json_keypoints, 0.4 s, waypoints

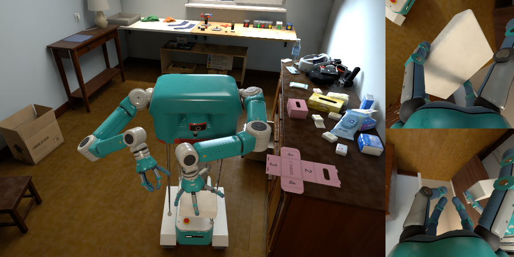R 463 -157 150, 49 36 -79, 35 75 56, 17, tips 0 -15 123, 96 0 108, 0 16 123, -17 0 123. L 521 10 138, 13 17 -98, -3 99 17, 126, tips 0 98 105, 55 0 129, 0 -79 120, -49 0 129. Base. Camera 1149 6 924, -82 -2 -58, -2 100 0
{"right": {"points": [404.3, -200.6, 245.4, 456.2, -170.8, 139.7, 469.4, -142.8, 160.7], "thumb": [0.0, -15.2, 123.0], "index": [96.2, 0.0, 107.8], "middle": [0.0, 15.6, 123.5], "ring": [-16.5, 0.0, 123.4]}, "left": {"points": [504.9, -10.6, 255.1, 518.2, 81.9, 150.3, 523.3, -62.0, 125.6], "thumb": [0.0, 98.5, 105.3], "index": [54.7, 0.0, 128.7], "middle": [0.0, -78.7, 120.2], "ring": [-49.2, 0.0, 128.5]}, "base": [0.0, 0.0, 0.000]}

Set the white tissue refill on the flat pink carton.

{"right": {"points": [404.1, -199.2, 245.7, 456.0, -169.3, 140.1, 469.1, -141.6, 160.8], "thumb": [0.0, -14.5, 122.8], "index": [98.1, 0.0, 105.9], "middle": [0.0, 15.0, 123.9], "ring": [-16.2, 0.0, 123.3]}, "left": {"points": [505.0, -9.7, 255.1, 518.2, 82.9, 150.2, 523.3, -61.0, 125.6], "thumb": [0.0, 98.4, 105.4], "index": [46.9, 0.0, 129.6], "middle": [0.0, -78.8, 120.1], "ring": [-42.1, 0.0, 129.2]}, "base": [3.9, -11.9, 0.268]}
